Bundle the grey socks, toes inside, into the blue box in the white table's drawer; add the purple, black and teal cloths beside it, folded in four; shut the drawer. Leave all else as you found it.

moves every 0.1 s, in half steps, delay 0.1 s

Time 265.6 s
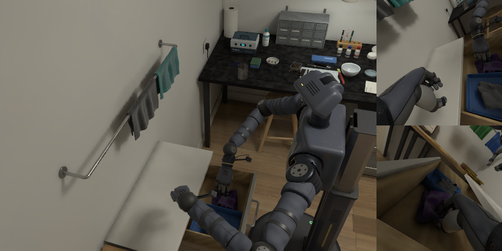C543 R532860509493597477474476406003t514539624i523556625m504559625r487553622l473554609e590798600 L484803455497600509529509405026t515473624i521433625m504433625r487432622l472430610e548759373

R498474496500502498500i497477489
R498472496t507541476r500499500
R498476496
R498482496
R498490498
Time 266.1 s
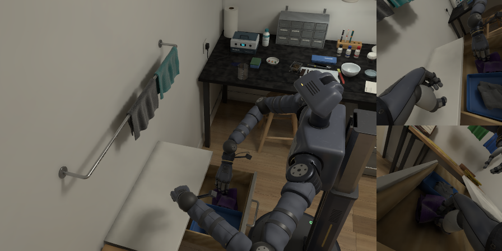C543 R532854509494597477473477407003t512539624i520557625m503559625r487552622l473554609e588795602 L484803455497600509529509405026t515473624i521433625m504433625r487432622l472430610e548759373

hold
hold
hold
R500488496
R497476492502500500500
R495460488
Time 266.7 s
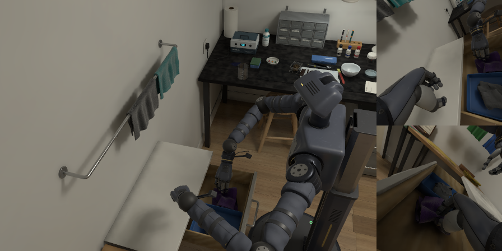C543 R531850507494597478473477407003t512539624i520557625m503559625r487552622l473554609e587794602 L484803455497600509529509405026t515473624i521433625m504433625r487432622l472430610e548759373

R497450484504502500500
R497444484504502500500
R497446486504502500500
R497446488504502498500e476470500
R497444488504502498500
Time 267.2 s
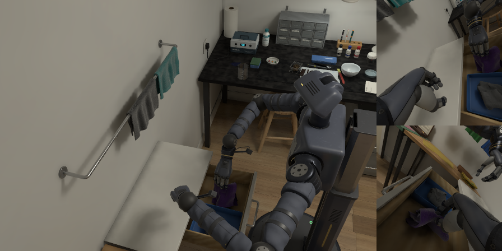C543 R530836504494598481471481406003t512539624i520557625m503559625r487552622l473554609e582788602 L484803455497600509529509405026t515473624i521433625m504433625r487432622l472430610e548759373

R497450490
R499456492502502500500
R502466494
R500476496502500500500
hold
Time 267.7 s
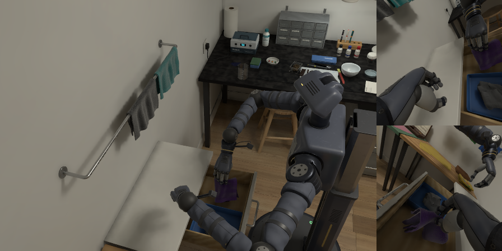C543 R530827502494598483470482406003t512539624i520557625m503559625r487552622l473554609e578783602 L484803455497600509529509405026t515473624i521433625m504433625r487432622l472430610e548759373

hold
hold
hold
hold
hold
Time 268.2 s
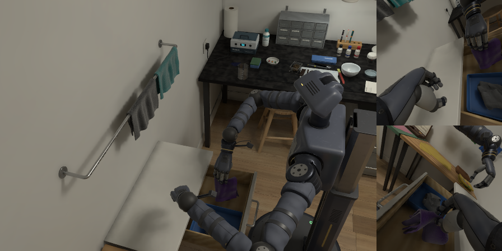C543 R530826502494598483470482406003t512539624i520557625m503559625r487552622l473554609e578783602 L484803455497600509529509405026t515473624i521433625m504433625r487432622l472430610e548759373

hold
hold
hold
hold
hold
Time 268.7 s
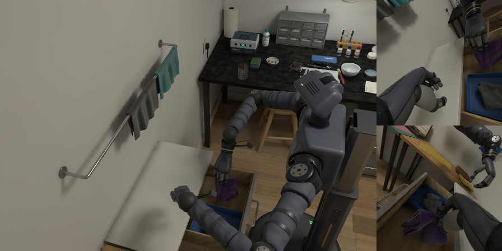C543 R530827502494598483470482406003t512539624i520557625m503559625r487552622l473554609e578783602 L484803455497600509529509405026t515473624i521433625m504433625r487432622l472430610e548759373

hold
hold
hold
hold
hold
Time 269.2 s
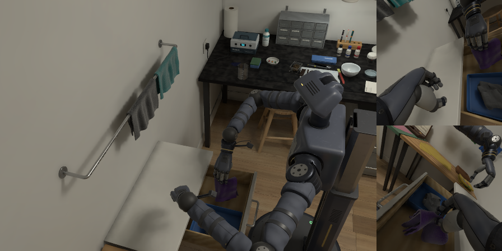C543 R530827502494598483470482406003t512539624i520557625m503559625r487552622l473554609e578783602 L484803455497600509529509405026t515473624i521433625m504433625r487432622l472430610e548759373

hold
hold
hold
hold
hold
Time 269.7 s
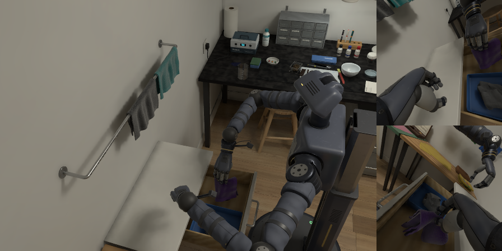C543 R530827502494598483470482406003t512539624i520557625m503559625r487552622l473554609e578783602 L484803455497600509529509405026t515473624i521433625m504433625r487432622l472430610e548759373

hold
hold
hold
hold
hold
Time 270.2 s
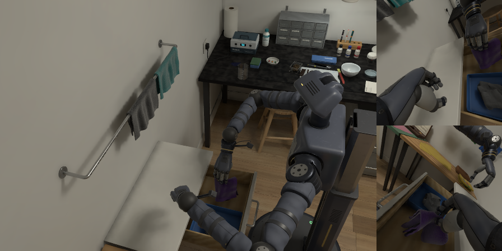C543 R530827502494598483470482406003t512539624i520557625m503559625r487552622l473554609e578783602 L484803455497600509529509405026t515473624i521433625m504433625r487432622l472430610e548759373

hold
hold
hold
hold
hold
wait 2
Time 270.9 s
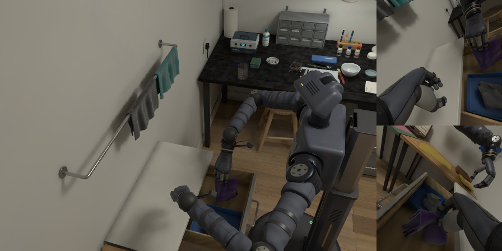C543 R530827502494598483470482406003t512539624i520557625m503559625r487552622l473554609e578783602 L484803455497600509529509405026t515473624i521433625m504433625r487432622l472430610e548759373

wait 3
R499498492496500500500
R495500484488500503500
R492502477480500506500
R492504475477500508500
R492506475475500510500
R494508476473500508500
